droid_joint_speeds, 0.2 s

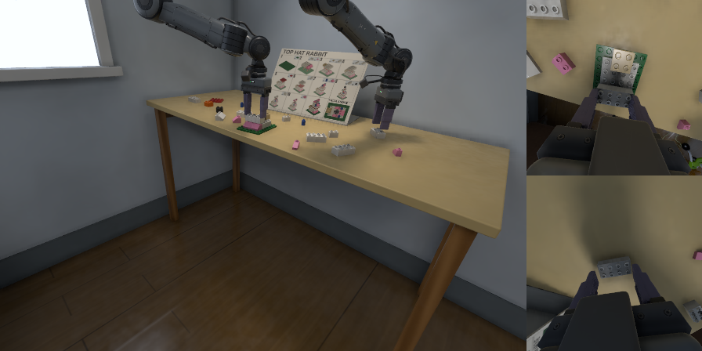R joints 18 0 21 54 19 -70 11, 478 -380 788, 0 0 -100, -75 -66 0, 62. L joints -10 5 -61 87 27 -77 45, 182 -37 801, 0 0 -100, 17 -99 0, 57. Torso joints 613. Base. Camera -490 -669 1026, 67 58 -46, 67 -74 5

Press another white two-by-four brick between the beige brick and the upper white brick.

[0.01, 0.01, 0.00, -0.02, -0.01, 0.01, 0.00, 0.34, 0.03, 0.01, -0.04, 0.06, 0.03, -0.07, 0.00, 0.50, 0.003, 0.000, 0.000, 0.00]
